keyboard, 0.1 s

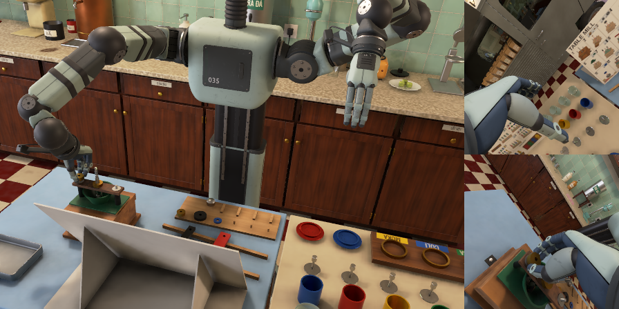R -370 613 898, 2 100 0, 17 -1 98, 17, tips 13 24 104, 20 55 105, 5 53 105, -9 36 47. L 260 330 762, 0 100 0, 25 0 97, 81, tips 13 10 103, 18 -89 104, 3 -89 105, -11 -90 102. Base. Camera 776, 3 51 86, 100 -6 0

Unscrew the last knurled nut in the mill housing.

R> d1 x14 thumb 1 -6 2 index 0 4 1 middle 0 2 1 L> d1
